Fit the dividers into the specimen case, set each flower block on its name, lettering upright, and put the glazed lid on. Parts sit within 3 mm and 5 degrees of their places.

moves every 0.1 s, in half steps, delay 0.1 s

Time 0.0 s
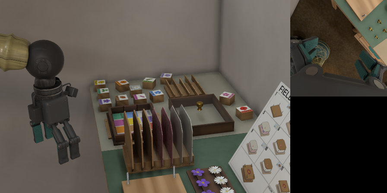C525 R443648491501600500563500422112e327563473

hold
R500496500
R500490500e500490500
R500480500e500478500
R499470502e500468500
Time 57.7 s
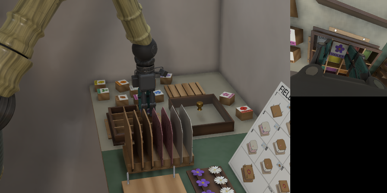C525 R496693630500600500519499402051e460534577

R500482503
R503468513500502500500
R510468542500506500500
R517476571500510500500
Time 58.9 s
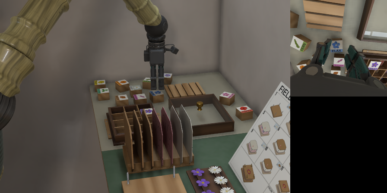C525 R508686677500600499497499400051e458554599

R527502603501512498500
R525500601501512498500
R526500600501514498500
R528502598501514498500
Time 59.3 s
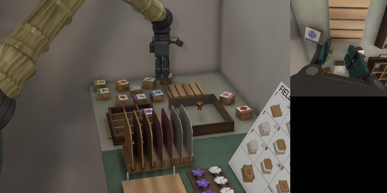C525 R513686700500600499487499401051e458571610

R524506590503512500500
R520512573503510500500
R514520546501506498500
R508526522
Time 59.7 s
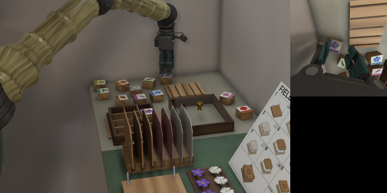C525 R517688715499600499480499402051e460592618

R502520507
R499510502
R500502500
hold
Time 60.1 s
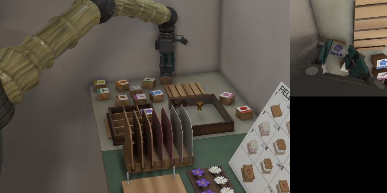C525 R517691716500600500480500402051e460595619

hold
hold
R502508501
R502518501500502500500
R503520500
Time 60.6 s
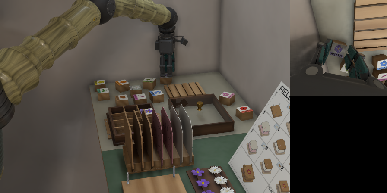C525 R518693717500600500479500402051e460597619

R501512498
R498504499
hold
R500500500500500500487
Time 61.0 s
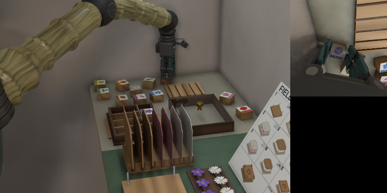C525 R518695717500600500479500402051e460598619

hold
hold
hold
R498498499500500500490
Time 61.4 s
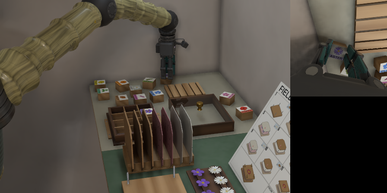C525 R518695717500600500479500402045e460598619

R498480499500500500490
R497460495
R492440478500498500500
R483434458500496500500
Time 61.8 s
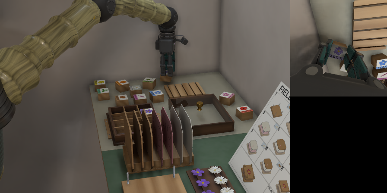C525 R517688714500600500479500402045e459590617

R474448431500492500500e488380459
R468472411499490502500
R464488400499490502500
R462496396499490502500
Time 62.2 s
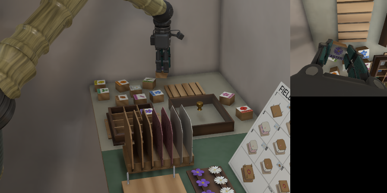C525 R511681697500600501486501401045e456564607

R462498393499490502500
R462498393499490502500
R462500393499490502500
R462500393497490500500
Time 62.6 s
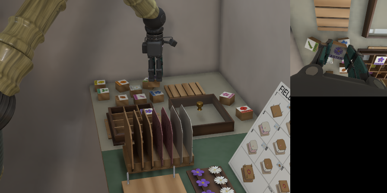C525 R503681673500600501493501400045e453546595

R463500394497488500500
R462498396499488502500e499446442
R462500396499490502500e500450440
R463500394499490502500e498452443
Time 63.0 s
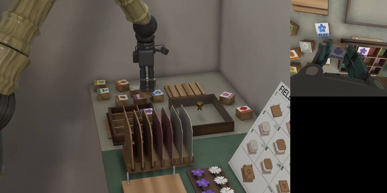C525 R495681650501600501502501400045e452533583

R462500393499490502500e496456445
R463498394497490500500e496458445
R463500394497490500500e495462444
R463500394499490502500e493464445
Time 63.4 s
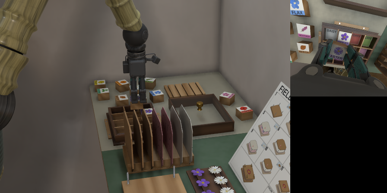C525 R486681627501600500510500400045e450524570

R463500397499490502500e494466448
R464500403499490502500e495470449
R470504418497492500500e496480461
R477508437497494500500e498488475
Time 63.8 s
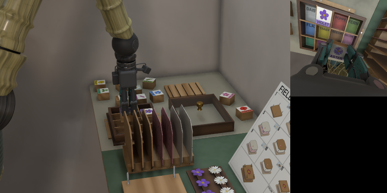C525 R479681606500600500517500401045e449517559

R485514464e502498494
R494518485500498500500e508506506
R498514496
R500508500
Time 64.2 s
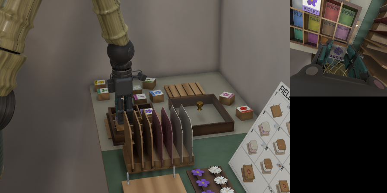C525 R477685601500600500519500402045e450518559

hold
R500500500
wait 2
R500504500
R502508501
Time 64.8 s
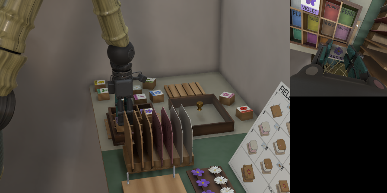C525 R477685600500600500519500402045e451518560

R502514501
R500516500
R500522500
R499528502
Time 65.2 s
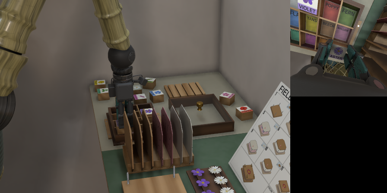C525 R478689601500600500519500402045e453521563

R499526502
R500520500500500500510
R498510499500500500506
hold
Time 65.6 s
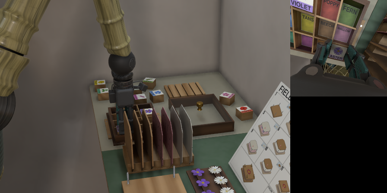C525 R478694601500600500519500402055e455524566

hold
R500496500
R500482500
R501468506500496500500
R502466535500482500500
